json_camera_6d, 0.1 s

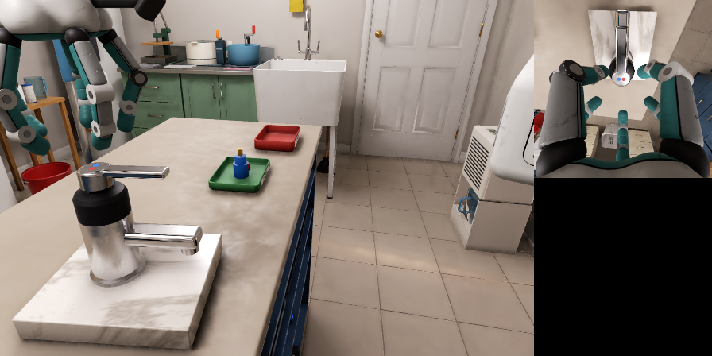R -202 -55 368, 1 90 43, -84 24 -48, 75, tips 0 -46 147, 44 -14 147, 26 37 147, -27 37 147, -44 -14 147. Base. Camera 333, -1 -90 -43
{"arm": {"position": [-0.202, -0.055, 0.368], "rotation": [0.538, 0.359, -0.763, -0.843, 0.236, -0.484], "gripper": 0.075, "thumb": [0.000, -0.046, 0.147], "index": [0.044, -0.014, 0.147], "middle": [0.026, 0.037, 0.147], "ring": [-0.027, 0.037, 0.147], "little": [-0.044, -0.014, 0.147]}, "base": [0.000, 0.000, 0.000]}

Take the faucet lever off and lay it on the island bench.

{"arm": {"position": [-0.200, -0.046, 0.374], "rotation": [0.535, 0.359, -0.765, -0.845, 0.235, -0.480], "gripper": 0.068, "thumb": [0.000, -0.041, 0.147], "index": [0.039, -0.013, 0.147], "middle": [0.024, 0.032, 0.147], "ring": [-0.024, 0.033, 0.147], "little": [-0.039, -0.013, 0.147]}, "base": [0.000, 0.000, 0.000]}
